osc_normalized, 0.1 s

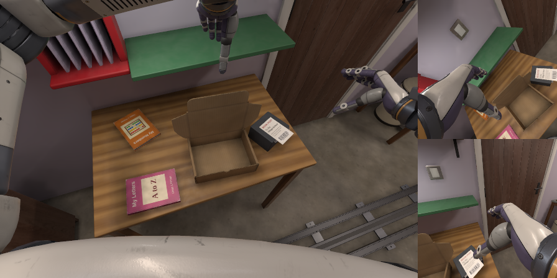R 552 -339 341, 45 61 -65, 89 -29 34, 96, tips 15 -12 123, 21 106 124, 4 106 125, -13 107 122, -28 104 102. L 532 -6 463, 0 0 -100, -100 0 0, 96, tips 15 12 123, 21 -106 124, 4 -106 125, -13 -107 122, -28 -104 102. Base. Head 3 57. Camera 120 4 731, 54 3 -84, 6 -100 0

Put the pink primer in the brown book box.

[0.037, 0.051, -0.050, 0.102, 0.027, -0.050, -1.00, 0.000, 0.000, 0.000, 0.000, 0.000, 0.000, 0.000, 0.000, 0.000, 0.000, 0.000, 0.000, 0.000, 0.000, 0.000, 0.000, 0.000, 0.000, 0.000, 0.000, 0.000, -1.00, 0.000, 0.000, 0.000, 0.000, 0.000, 0.000, 0.000, 0.000, 0.000, 0.000, 0.000, 0.000, 0.000, 0.000, 0.000, 0.000, 0.000, 0.000, 0.000, 0.000]
